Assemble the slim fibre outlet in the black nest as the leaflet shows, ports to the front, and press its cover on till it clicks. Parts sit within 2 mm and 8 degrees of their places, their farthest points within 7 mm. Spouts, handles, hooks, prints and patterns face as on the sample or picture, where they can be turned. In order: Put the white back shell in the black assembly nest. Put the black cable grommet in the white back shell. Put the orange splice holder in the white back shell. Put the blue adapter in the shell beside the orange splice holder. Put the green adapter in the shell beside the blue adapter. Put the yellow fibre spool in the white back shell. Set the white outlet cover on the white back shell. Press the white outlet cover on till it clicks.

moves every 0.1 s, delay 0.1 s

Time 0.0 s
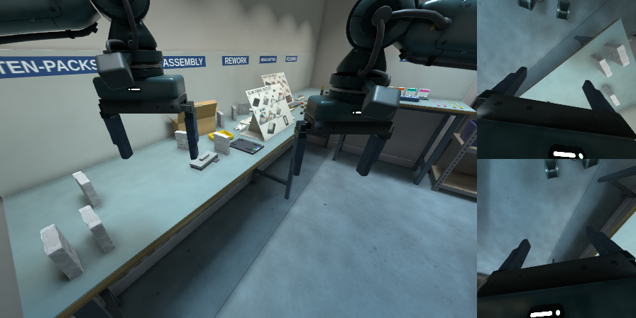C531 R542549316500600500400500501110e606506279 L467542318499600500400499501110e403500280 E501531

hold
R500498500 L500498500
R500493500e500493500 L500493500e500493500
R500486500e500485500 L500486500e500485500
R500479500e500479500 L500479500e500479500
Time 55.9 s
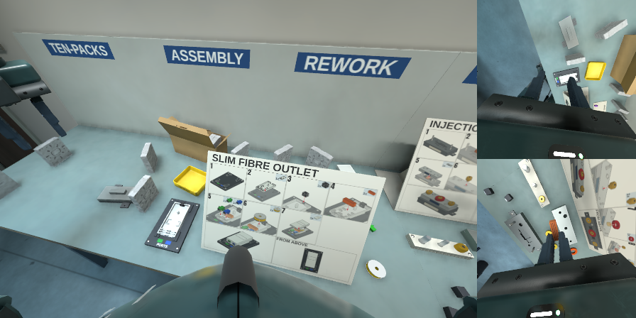C543 R672582298500600500542500591010e636543233 L406554319500600500564500577044e371529259 E500543

R498499501500500500497 B506522528
R497497501500500499497 B508529536
R498498500500500500497 B508533540
R500500500500500500497 B509534541
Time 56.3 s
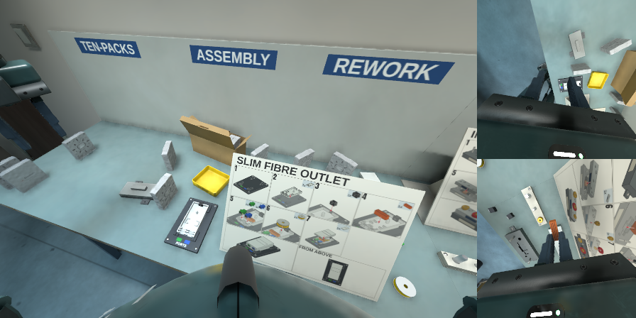C543 R672582298500600500542500591010e638543230 L406554319500600500564500577044e374529260 E500543

R500500500500500500497 B508531538
R500500500500500500497 B507527534
R501501499500500500497 B505521526
R501501499500500500497 B504513517
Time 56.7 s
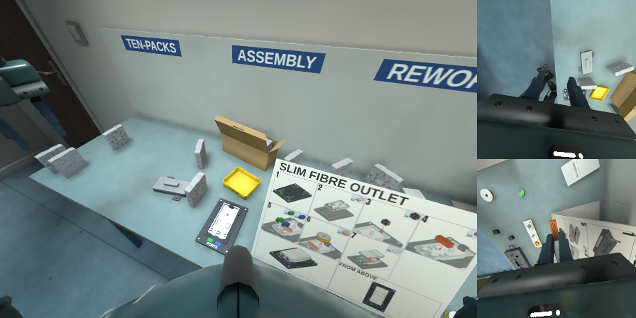C544 R672582298500600500542500591010e638543231 L406555319500600500564500577044e373529260 E500543

R501501499500500500497
R502501500500500500497
R502501500501500501497
R500500500501500501497
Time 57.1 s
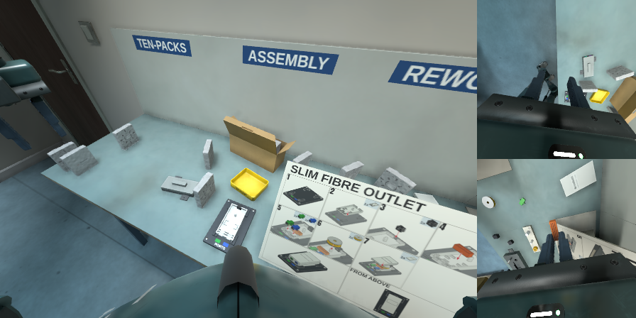C543 R672583297500600500542500591010e636543233 L406554319500600500564500577044e371529259 E500543

R499499500500500500497
R500500500500500499497
R500500500500500500497
R500500500500500500497
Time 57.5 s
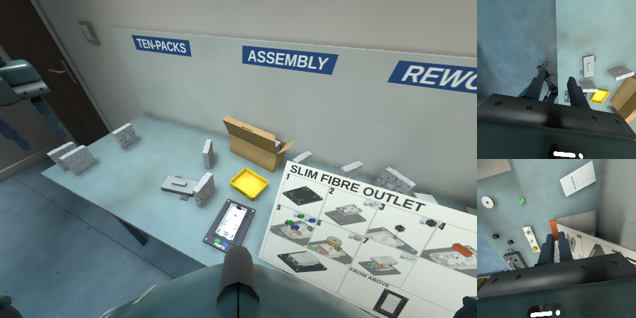C543 R672582298500600500542500591010e636543233 L406554319500600500564500577044e371529259 E500543

R500500500500500500497
R500500500500500500497
R500500500500500500497
R499497500500500500497
R496493500500500500497
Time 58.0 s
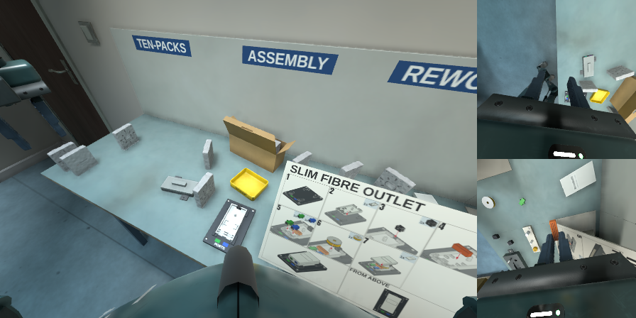C543 R672582298500600500542500591010e636543233 L406554319500600500564500577044e371529259 E500543

R488489500500500500497
R478487500500500500497
R465487501500500500497
R454488503
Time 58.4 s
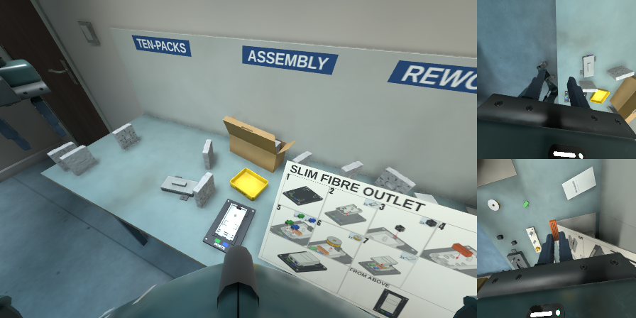C543 R667578298500600500542500591010e636544231 L406554319500600500564500577044e371529259 E500543

R448489504
R445491505
R444492505499500501500
R444492505
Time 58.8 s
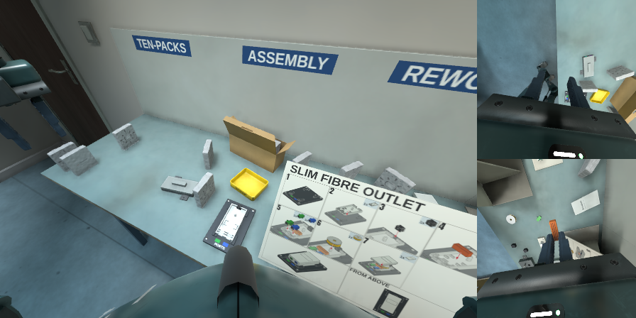C543 R646574299501600501542499591010e636545228 L406554319500600500564500577044e371529259 E500543

R444492505500500501497
R444492505500500501497
R443492506500500501497
R443492506499500501497
